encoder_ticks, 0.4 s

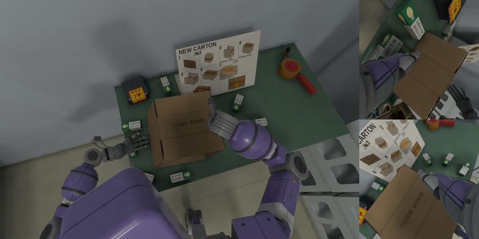R joints 71 46 -42 123 52 -103 142, 494 -154 227, 31 61 -73, 28 -79 -55, 29, tips 55 104 74, 27 143 96, 4 153 103, -17 146 96. L joints 43 45 -39 86 123 -55 64, 460 95 112, -9 -96 25, -41 27 87, 30, tips 55 -104 75, 27 -143 96, 3 -154 100, -17 -145 97. Torso joints 464. Base. Camera 222 -23 987, 35 -6 -94, -17 -99 0
2854,2574,1574,3448,2643,877,3659,29,55,104,74,27,143,96,4,153,103,-17,146,96,2534,2562,1607,3024,3449,1424,2772,30,55,-104,75,27,-143,96,3,-154,100,-17,-145,97,464,0,0,2048

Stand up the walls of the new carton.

2901,2441,1498,3424,2572,791,3744,27,56,104,74,27,143,96,1,150,106,-20,138,104,2534,2557,1606,3016,3456,1411,2769,28,56,-104,74,27,-143,97,0,-149,107,-21,-150,91,463,0,0,2048
